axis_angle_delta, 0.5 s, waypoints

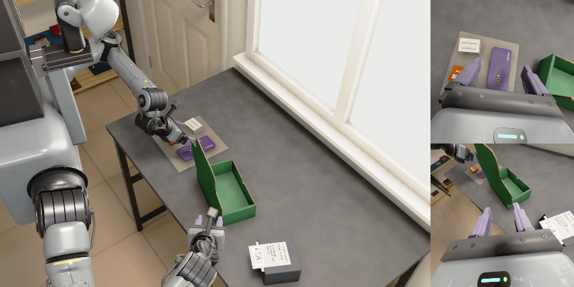R 387 -200 989, 36 77 -53, 90 -43 0, 46. L 459 240 887, 69 17 -71, 24 -97 0, 88. Base. Camera 169 -895 2111, 22 64 -74, 94 -34 -1

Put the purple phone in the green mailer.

right position: 0.0 0.0 -0.1
left position: 2.8 0.7 -5.5; rotation: 0.16 0.00 0.99 0.5
base: 0.0 0.0 0.0
